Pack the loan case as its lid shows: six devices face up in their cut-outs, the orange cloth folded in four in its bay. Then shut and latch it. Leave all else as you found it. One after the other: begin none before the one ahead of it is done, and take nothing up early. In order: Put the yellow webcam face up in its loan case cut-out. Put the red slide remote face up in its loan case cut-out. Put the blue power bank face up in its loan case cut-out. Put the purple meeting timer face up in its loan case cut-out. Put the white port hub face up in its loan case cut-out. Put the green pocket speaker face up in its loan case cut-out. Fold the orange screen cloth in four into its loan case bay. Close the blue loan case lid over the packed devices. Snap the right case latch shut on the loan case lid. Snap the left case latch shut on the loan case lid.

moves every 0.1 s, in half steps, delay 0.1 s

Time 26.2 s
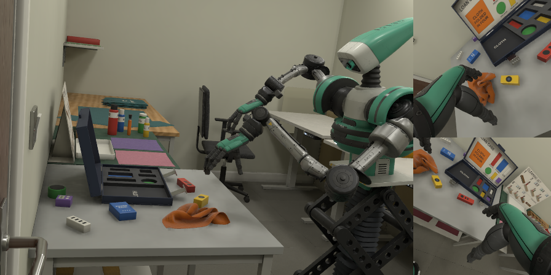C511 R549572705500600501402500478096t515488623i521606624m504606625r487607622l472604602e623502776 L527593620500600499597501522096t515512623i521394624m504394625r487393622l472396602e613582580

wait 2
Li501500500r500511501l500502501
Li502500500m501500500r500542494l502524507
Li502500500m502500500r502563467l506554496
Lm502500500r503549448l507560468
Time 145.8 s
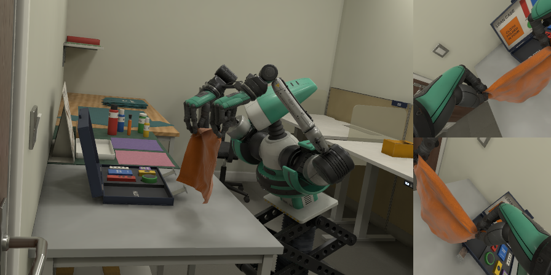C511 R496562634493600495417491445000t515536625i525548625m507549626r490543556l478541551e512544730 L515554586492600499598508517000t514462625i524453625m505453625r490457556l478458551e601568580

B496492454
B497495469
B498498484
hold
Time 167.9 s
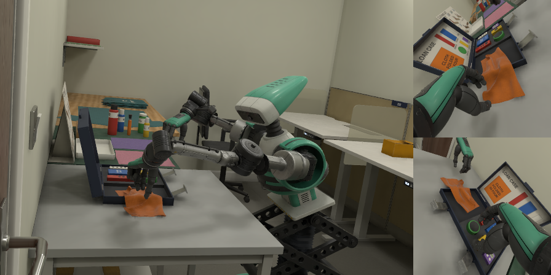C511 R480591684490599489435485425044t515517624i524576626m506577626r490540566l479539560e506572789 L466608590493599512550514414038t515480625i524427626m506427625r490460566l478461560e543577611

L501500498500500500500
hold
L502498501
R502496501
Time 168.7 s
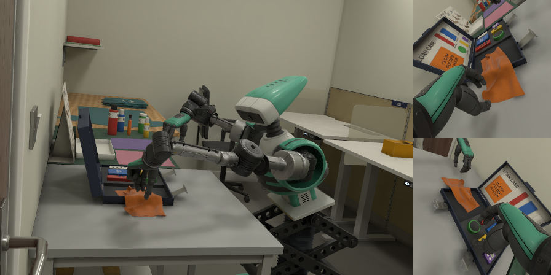C511 R480591684491599489435486425044t515517624i524576626m506577626r490540566l479539560e506572789 L466609590493599512550514414038t515480625i524427626m506427625r490460566l478461560e543578610

L508528506e552550432
L515542510e555552435
L514536509e544538459
L512542512502500501500
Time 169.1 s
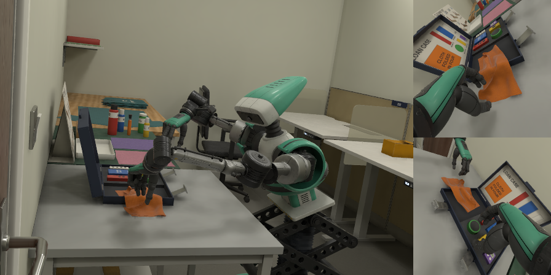C511 R480591684491599489435486425044t515517624i524576626m506577626r490540566l479539560e506572789 L467613591493599512550514414041t515481625i524425626m506425625r490460566l478461560e550585601

L512550512
L508550511
L502540505
L498524504
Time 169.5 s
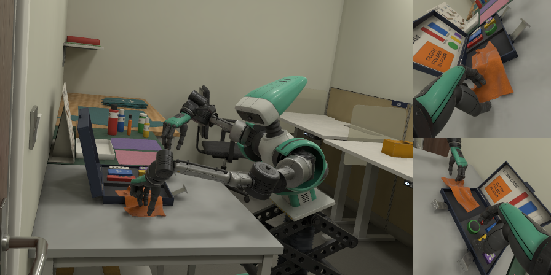C511 R480591684491599489435486425044t515517624i524576626m506577626r490540566l479539560e506572789 L469623593493599512550514414042t515481625i524425626m506425625r490460566l478461560e557592596

hold
hold
Lt501500500
Lt502500500
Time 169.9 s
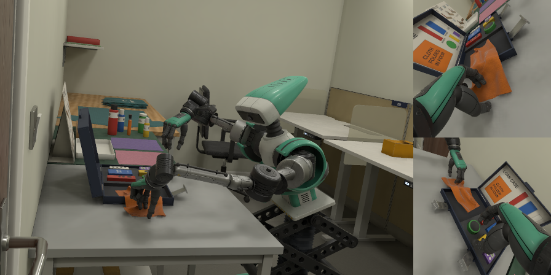C511 R480591684491599489435486425044t515517624i524576626m506577626r490540566l479539560e506572789 L469625594493599512550514414042t514482624i524425626m506425625r490460566l478461560e557593596

L497510507494500495500
L490512517485500490500
L489512519485500490500
L491510514490500493500i500503500m500501500
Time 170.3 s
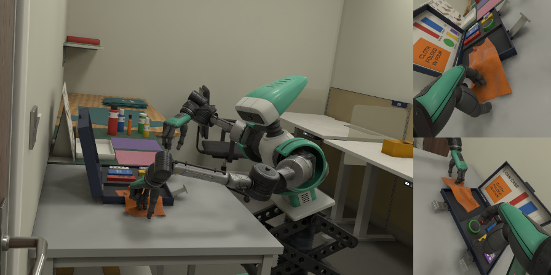C511 R480591684491599489435486425044t515517624i524576626m506577626r490540566l479539560e506572789 L468625595496600507550508414045t514484624i524425626m506425625r490460566l478461560e556592596

Lt500494500i500506500m500505500
L498506504500500500500i500506500
L498506504i500506500m500505500
L497506505t500494500i500506500m500505500
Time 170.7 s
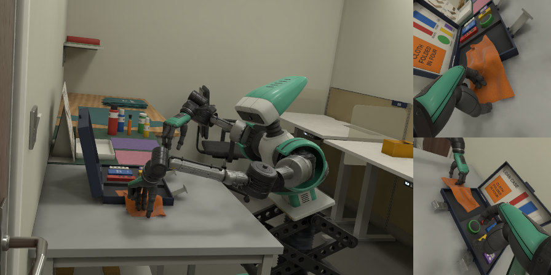C511 R480591684491599489435486425044t515517624i524576626m506577626r490540566l479539560e506572789 L468626596499600502550502414039t515484625i524430626m506429625r490460566l478461560e554591597

L495506506502500501500i500506500m500505500
L495506506t500494500i500506500m500505500
L495508506t500493499i500507499m500505500
L495508506502500501500i500507499m500505500
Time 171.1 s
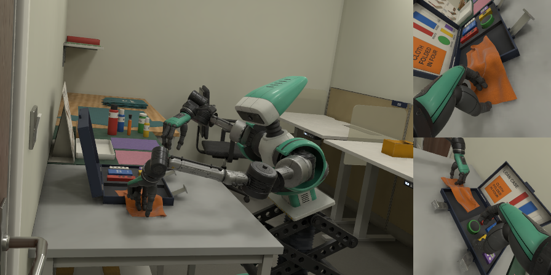C511 R480591684491599489435486425044t515517624i524576626m506577626r490540566l479539560e506572789 L467626597499600502551502414031t515482625i524437626m506435625r490460566l478461560e554591597

L497508507504500502500t500493500i500506500m500505500
L497506507t500494500i500504500m500505500
L496508505504500502500t501493500i500505500m500505500
L495508506t501492500i500505500m500505500
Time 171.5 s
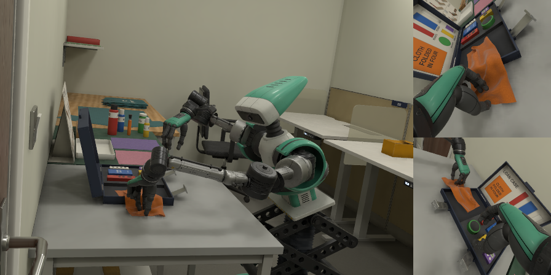C511 R480591684491599489435486425044t515517624i524576626m506577626r490540566l479539560e506572789 L466626599498600503551503414021t514478625i524445626m506441625r490460566l478461560e554592597

L496508505504500502500t500492500i500505500m500505500
L497508505t500491499i500506499m500505500
Lt500490499m500505500
Lt500491499m500505500
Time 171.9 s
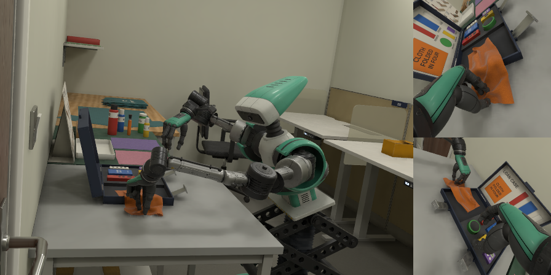C511 R480591684491599489435486425044t515517624i524576626m506577626r490540566l479539560e506572789 L466625600497600504551505414009t515473625i524450626m506448625r490460566l478461560e554592598

Lt501492500m500505500
Lt501493500m500503500
Lt501492500
Lt501490499
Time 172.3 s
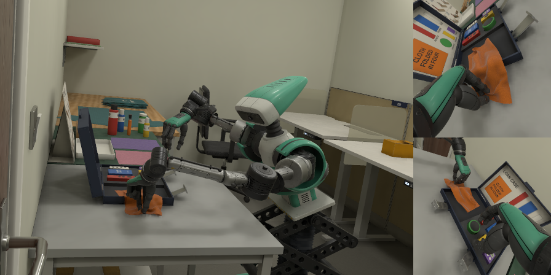C511 R480591684491599489435486425044t515517624i524576626m506577626r490540566l479539560e506572789 L466625600497600504551506414000t514467625i525452625m507452626r490460566l478461560e554592597

L498510499t501493498i499502499m499502498
Lt501487496i498505498m499505497r500500499l501500499
Lt502482494i497508497m499508496r500500497l501500497
Lt502480493m499509495
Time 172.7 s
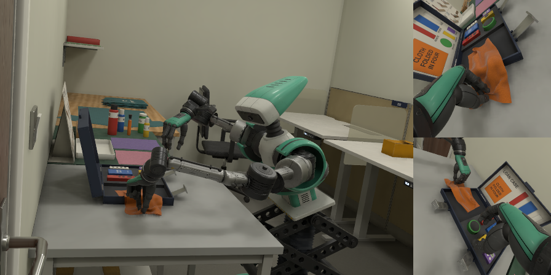C511 R480591684491599489435486425044t515517624i524576626m506577626r490540566l479539560e506572789 L466625600497600505551506414000t514465626i525452625m506452626r490460565l479461559e554592598

L498508499r500500497l501500497
L498506499r500500497l501499497
hold
L500504500i496507497r500499497l500500498
L501490498l500500498
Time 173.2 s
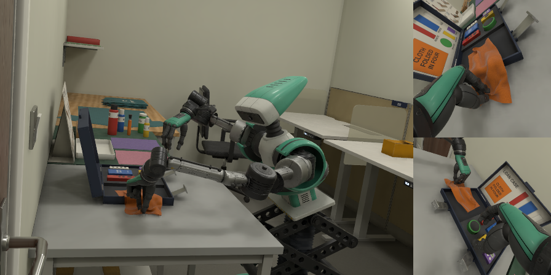C511 R480591684491599489435486425044t515517624i524576626m506577626r490540566l479539560e506572789 L465625600497600505551506414000t515465625i525452625m507452626r490460560l479460555e554592598

L500470496r500499497l500500498
L501454494l500499498
L502450496i497509496r500499498
L502450496l500499499
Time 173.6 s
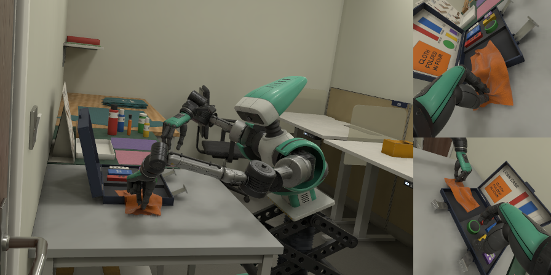C511 R480591684491599489435486425044t515517624i524576626m506577626r490540566l479539560e506572789 L465621599497600505551506414000t514465625i524452625m507452626r490459557l479460552e553590598

L502452496r500499499l500499499e489468508
L502466496
hold
hold
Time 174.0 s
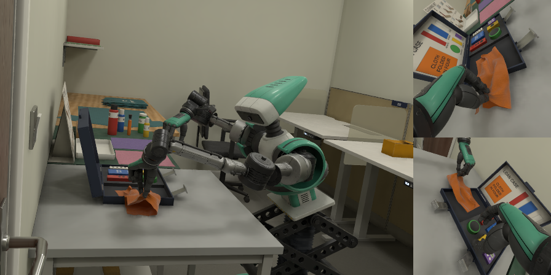C511 R480591684491599489435486425044t515517624i524576626m506577626r490540566l479539560e506572789 L466611598497600505551506414000t514465625i524452625m507452626r490458556l478459551e552585600

hold
hold
L500522500
L500544500
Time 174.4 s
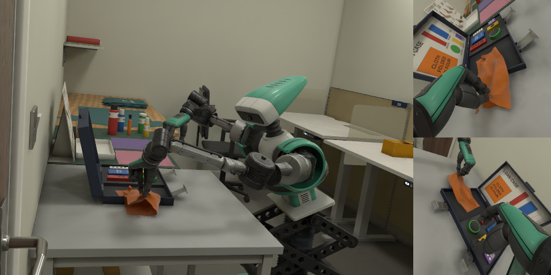C511 R480591684491599489435486425044t515517624i524576626m506577626r490540566l479539560e506572789 L466611598497600505551506414000t514465625i524452625m507452626r490458556l478459551e552585600

L500554500
L499546502
L500540504
L500532504i498508497m498508496
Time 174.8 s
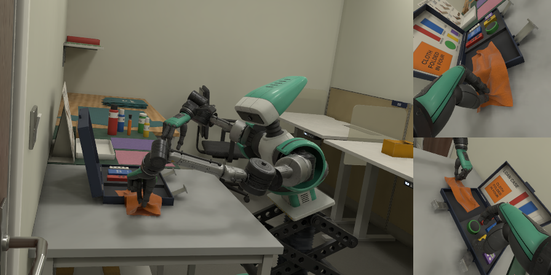C511 R480591684491599489435486425044t515517624i524576626m506577626r490540566l479539560e506572789 L466621598497600505551506414000t514465625i524452625m507452626r490458556l478459551e553589598

L502520501t502488496i499502499m499501498r500500502l500500501
L502508496t501501498i501489501m500488500r500501503l501501503
L503500495t501510499i501482501m500484500r500502508l501502507
L502498492t501500501i500495500m500497500r500501505
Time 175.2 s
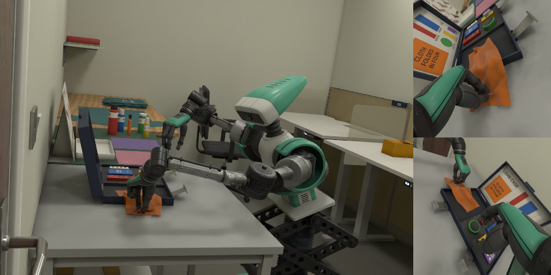C511 R480591684491599489435486425044t515517624i524576626m506577626r490540566l479539560e506572789 L466625599497600505551506414000t514463624i524450626m506449625r490458558l478459552e554592598

L504488486t500501501i499496500m500498500
L504478482t500503500i499495500m500494500r500500502l500500502
L505460485t500511499i500487499m500486499
L502446490502502501500t500500499i500500499m500500499r500500502
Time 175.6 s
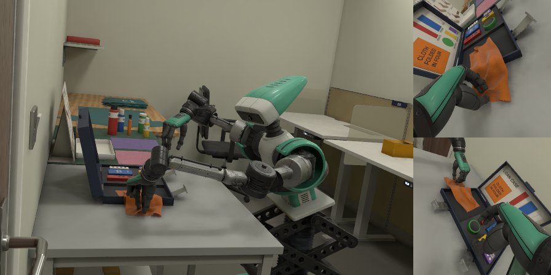C511 R480591684491599489435486425044t515517624i524576626m506577626r490540566l479539560e506572789 L466623596497600505551506414013t515467625i523439626m506439626r490459563l479461558e553591598

L500436491507508503500t500501500i500499500m500499500r500500502
L498438490514514507500t500505500i500495500m500495500
L500458496511512505500t500513500i500487500m500487500
Lt500517500i500484500m500484500
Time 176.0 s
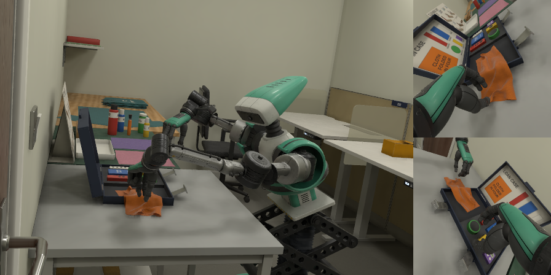C511 R480591684491599489435486425044t515517624i524576626m506577626r490540566l479539560e506572789 L466611594495599511546512412025t515473624i524433626m506433625r490459566l479461559e547583604

L503498499500500500500t500513500i500487500m500488500
Lt500508500m500493500
hold
hold
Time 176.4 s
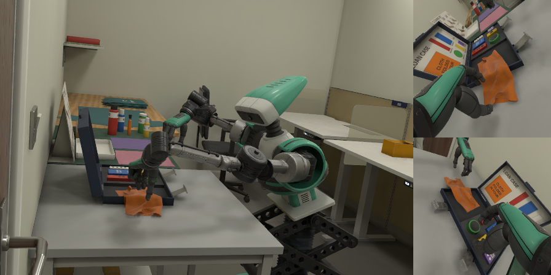C511 R480591684491599489435486425044t515517624i524576626m506577626r490540566l479539560e506572789 L467609594494599513544514411058t515489624i524416625m506417625r490459566l479461559e546582606

L501528507498496499500t500499500i500501500m500501500
L502556514496490498500t500499500e549548448
L504566515496490498500e549548453
L502556514498492499500e534534470
